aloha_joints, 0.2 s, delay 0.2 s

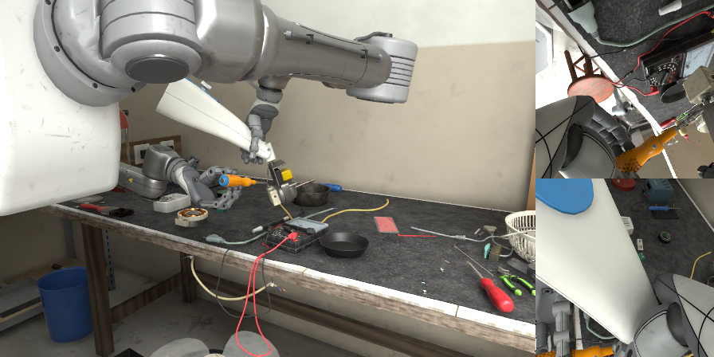R joints 75 39 -64 104 88 -80 32, 580 -17 222, -42 -19 -89, 55 72 -42, 3, tips 18 43 130, 25 65 133, 6 58 131, -11 66 129. L joints 41 51 -73 104 -33 27 -87, 502 -22 177, 9 -93 35, 18 36 92, 22, tips 15 -29 133, 26 -66 135, 7 -68 134, -11 -68 131. Torso joints 675. Camera -220 -582 389, 82 53 -22, 54 -84 -1
[0.718, 0.888, -1.270, 1.816, -0.583, 0.469, -1.519, 0.21, 0.015, -0.029, 0.133, 0.026, -0.066, 0.135, 0.007, -0.068, 0.134, -0.011, -0.068, 0.131, 1.316, 0.684, -1.109, 1.815, 1.538, -1.402, 0.557, 0.03, 0.018, 0.043, 0.130, 0.025, 0.065, 0.133, 0.006, 0.058, 0.131, -0.011, 0.066, 0.129, 0.675]

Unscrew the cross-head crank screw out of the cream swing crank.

[0.636, 0.804, -1.280, 1.959, -0.627, 0.033, -1.399, 0.06, 0.008, -0.067, 0.117, 0.023, -0.051, 0.129, 0.006, -0.058, 0.130, -0.011, -0.061, 0.128, 1.321, 0.686, -1.110, 1.824, 1.527, -1.404, 0.566, 0.00, 0.009, 0.067, 0.119, 0.024, 0.056, 0.130, 0.006, 0.056, 0.130, -0.010, 0.059, 0.127, 0.676]
